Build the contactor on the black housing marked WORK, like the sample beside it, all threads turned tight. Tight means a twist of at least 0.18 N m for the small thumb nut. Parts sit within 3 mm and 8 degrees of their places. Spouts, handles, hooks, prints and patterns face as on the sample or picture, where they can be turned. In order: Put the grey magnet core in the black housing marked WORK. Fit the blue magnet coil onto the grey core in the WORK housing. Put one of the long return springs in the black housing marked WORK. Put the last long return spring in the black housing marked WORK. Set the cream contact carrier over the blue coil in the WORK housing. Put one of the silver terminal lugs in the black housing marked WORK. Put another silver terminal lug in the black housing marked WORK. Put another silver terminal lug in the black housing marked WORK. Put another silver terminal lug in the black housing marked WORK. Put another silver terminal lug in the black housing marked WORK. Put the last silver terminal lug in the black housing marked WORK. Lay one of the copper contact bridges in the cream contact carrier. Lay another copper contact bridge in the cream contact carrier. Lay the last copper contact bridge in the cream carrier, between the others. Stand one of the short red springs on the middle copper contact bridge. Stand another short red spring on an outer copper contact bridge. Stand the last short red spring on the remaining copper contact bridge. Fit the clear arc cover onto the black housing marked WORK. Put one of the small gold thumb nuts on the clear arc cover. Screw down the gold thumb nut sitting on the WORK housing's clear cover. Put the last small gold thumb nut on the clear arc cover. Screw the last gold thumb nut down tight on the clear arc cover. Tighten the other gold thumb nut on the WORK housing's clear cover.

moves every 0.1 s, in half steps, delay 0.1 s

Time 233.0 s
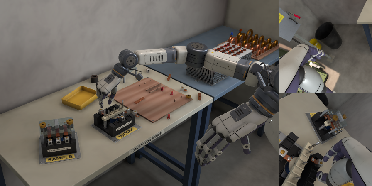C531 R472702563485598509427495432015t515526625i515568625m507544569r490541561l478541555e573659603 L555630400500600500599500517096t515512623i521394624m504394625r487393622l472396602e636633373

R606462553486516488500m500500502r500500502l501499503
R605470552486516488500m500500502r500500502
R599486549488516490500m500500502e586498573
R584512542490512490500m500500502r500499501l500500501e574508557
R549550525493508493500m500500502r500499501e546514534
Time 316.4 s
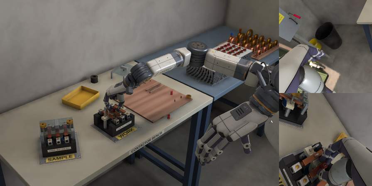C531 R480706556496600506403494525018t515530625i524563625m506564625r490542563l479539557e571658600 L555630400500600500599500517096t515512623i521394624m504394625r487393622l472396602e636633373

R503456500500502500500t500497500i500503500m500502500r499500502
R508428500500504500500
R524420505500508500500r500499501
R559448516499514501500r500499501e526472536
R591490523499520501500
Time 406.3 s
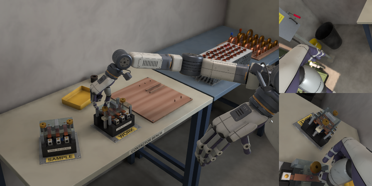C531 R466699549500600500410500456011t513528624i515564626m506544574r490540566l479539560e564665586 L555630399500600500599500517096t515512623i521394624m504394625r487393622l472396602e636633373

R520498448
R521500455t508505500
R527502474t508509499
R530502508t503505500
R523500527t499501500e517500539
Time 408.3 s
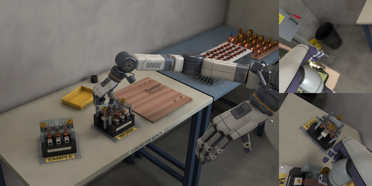C531 R470699543500600500410500456017t512522625i515564625m506544574r490540566l479539560e564665588 L555630400500600500599500517096t515512623i521394624m504394625r487393622l472396602e636633373

R525500526t499501500
R503500535t498499500
R482502536e500494503
R478502541
R479500553i499500500
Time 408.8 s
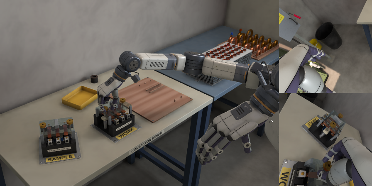C531 R473699546500600500410500456010t516529624i516565625m506544574r490540566l479539560e567666593 L556630400500600500599500517096t515512623i521394624m504394625r487393622l472396602e636633373

R478502546
R473502523i500494499
R472500491
R477498473i500499500
R498498466
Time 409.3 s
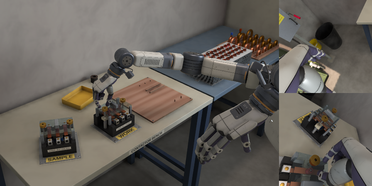C531 R468699553500600500410500456010t516529624i515565625m506544574r490540566l479539560e565665589 L555630401500600500599500517096t515512623i521394624m504394625r487393622l472396602e636633373

R516498465
R522500457
R520500448
R522500454t507505500
R527500474t508510499
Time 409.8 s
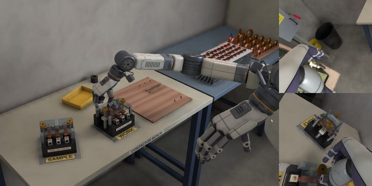C531 R469699546500600500410500457017t509523625i515565625m506544574r490540566l479539560e564665588 L555629401500600500599500517096t515512623i521394624m504394625r487393622l472396602e636633373

R528502506t503506499
R523502527t500501500e515498539
R503500535t498499500
R484500538
R478500541t499499500
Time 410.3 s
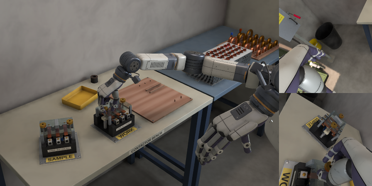C531 R474699545500600500410500456009t516530624i515565625m506544574r490540566l479539560e567665594 L555630400500600500599500517096t515512623i521394624m504394625r487393622l472396602e636633373

R480500555i499500500
R476502550
R471502528i500494499
R470500492
R477498473i500499500
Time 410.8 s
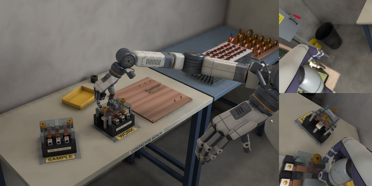C531 R469699554500600500410500456011t515529624i515565626m506544574r490540566l479539560e566665591 L555629401500600500599500517096t515512623i521394624m504394625r487393622l472396602e636633373

R498498463
R516498465
R524500458
R518500449t506503500
R522496454t509504500
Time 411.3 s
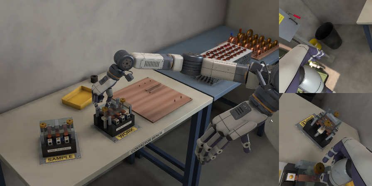C531 R468699547500600500410500457014t508526624i515565626m506544574r490540566l479539560e565665588 L555630401500600500599500517096t515512623i521394624m504394625r487393622l472396602e636633373

R532492464t511507500e507496521
R526492484t513511499e509496521
Rt502503500e507494513
Rt500499500
Rt497498500
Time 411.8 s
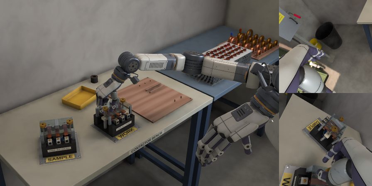C531 R473698541500600500410500456008t518531624i515565626m506544574r490540566l479539560e566665591 L556630400500600500599500517096t515512623i521394624m504394625r487393622l472396602e636633372

hold
Rt499498500i500502500m500500501
Rt499490502i500510501m499498509
Rt500480502i503526502m498510532
Rt500468500i504528501m497537547
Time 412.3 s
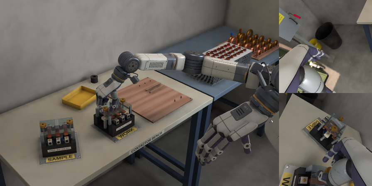C531 R473698541500600500410500456014t515526625i515568626m506543577r490540566l479539560e566664591 L555630400500600500599500517096t515512623i521394624m504394625r487393622l472396602e636633373

Rt500469497i505526498m500560538
Ri506517497m502552518
Rt500490498
Rt500496499i503505498m501510499
Rm500504500
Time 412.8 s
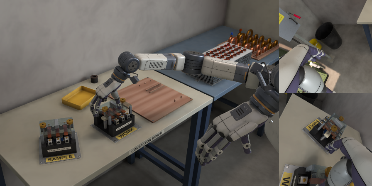C531 R473698541500600500410500456096t515490623i522603625m506600626r490540566l479539560e566664591 L555630400500600500599500517096t515512623i521394624m504394625r487393622l472396602e636633373

Rt500506501i500496501m500496500
R499500501t500517501i500484501m500487500
R496500507499498499500t500516501m500488500
R494500511499496499500t500513500i500489500m500488500
R494500514500494500500t500513500i500489500m500488500
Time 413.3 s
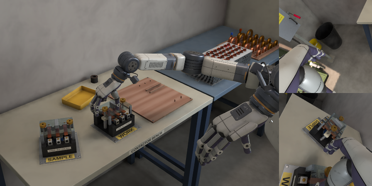C531 R473698542500600500410500456076t515502624i523591626m506595625r490540566l479539560e566664591 L555630400500600500599500517096t515512623i521394624m504394625r487393622l472396602e636633373

R495500513t500515500i500488500m500488500
R495500513500496500500t500514500i500489500m500488500
R495500513500496500500t500510500i500488500m500488500
R495500513500494500500t500507500i500493500m500488500
R494500511500494500500t500502500i500495500m500495500
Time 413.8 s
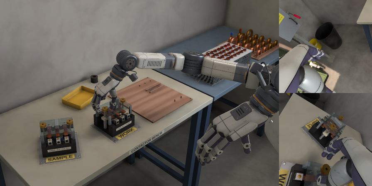C531 R472698545500600500412500453040t515521624i523575626m506577625r490540566l479539560e566665590 L555630400500600500599500517096t515512623i521394624m504394625r487393622l472396602e636633373

R494500511t500502500i500497500m500495500
R496500510500496500500t500503499i500496499m500498499l500500499
R497500506500496500500t500501500i500498500m500498500l500499500
R499500501500494500500t501505499i500497499m500497499l500500499
R500502500t500499500i500500501m500500501l501500500
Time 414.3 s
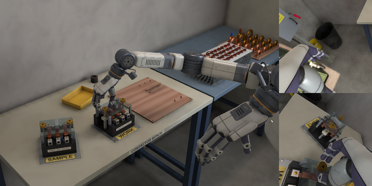C531 R471698547500600500414500449028t515526624i523568625m506569625r490540566l478539559e565665590 L555630400500600500599500517096t515512623i521394624m504394625r487393622l472396602e636633373

R500502500500496500500t500499500i500501500
R500502500500496500500
R500502500500494500500
R500502500500494500500
R500502500500494500500
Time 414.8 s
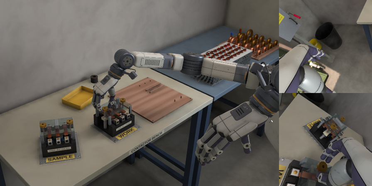C531 R471698547500600500416500446028t515525624i523569625m506569626r490540566l479539559e565665589 L555630400500600500599500517096t515512623i521394624m504394625r487393622l472396602e636633373

R500504500
R501504499500498500500
hold
hold
Rt500502500i500497500m500496499
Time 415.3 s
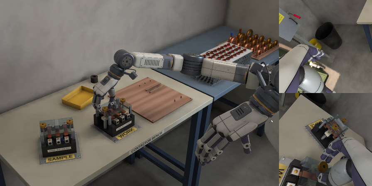C531 R471699547500600500418500443028t515525624i523569625m506569626r490540566l479539559e565666589 L555630400500600500599500517096t515512623i521394624m504394625r487393622l472396602e636633373

Rt500504500i500496500m500494499
Ri500496500
Rt500503500i500496500m500496500
Rt500498500i500496500m500501500
Ri500496500
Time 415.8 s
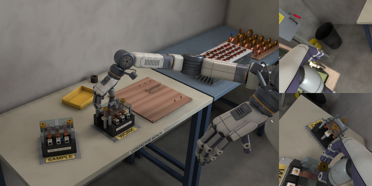C531 R471699547500600500418500443021t515528624i523564625m506564625r490540566l479539559e565666589 L555630400500600500599500517096t515512623i521394624m504394625r487393622l472396602e636633373

Ri500495500
Rt500503500i500499500m500498500
Rt501512497i499496498m500494498r500500498l500500499
Rt502520494i498492496m500491496r500500497l500500497
Rt501517495i499492497m500492497
Rt501514497i499493498r500500497l501500497
